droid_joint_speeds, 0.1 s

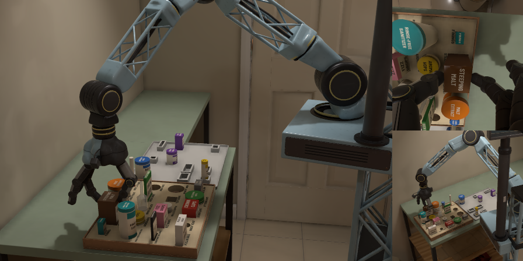R joints -21 49 35 93 -36 49 56, 576 504 102, 0 -1 -100, 97 25 0, 45, tips 0 -36 176, 30 95 176, 0 33 178, -30 105 172. Torso joints 516. Camera -118 1474 717, 38 -86 -34, -91 -40 -1

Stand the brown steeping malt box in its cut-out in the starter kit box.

[0.00, 0.01, 0.00, -0.01, 0.00, 0.00, 0.00, 0.70, 0.000, 0.000, 0.000, 0.000, 0.000, 0.000, 0.000, 0.000, 0.000, 0.000, -0.014, -0.001, 0.000]
